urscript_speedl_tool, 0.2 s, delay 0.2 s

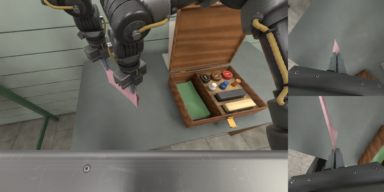R -45 367 267, 0 100 0, 71 0 71, 2. L -179 368 402, 1 100 0, 71 0 71, 2. Base. Head 0 57. Camera 583, 0 84 54, 100 0 0

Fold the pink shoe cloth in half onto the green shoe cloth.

speedl(in_tool([0.000, 0.000, 0.000, 0.00, 0.00, 0.00]), a=5) # right
rq_move(255) # right
speedl(in_tool([-0.001, 0.003, 0.001, 0.00, 0.00, 0.00]), a=5) # left
rq_move(254) # left
set_base([0.000, 0.000, -0.57])
set_head([0.00, 0.00])
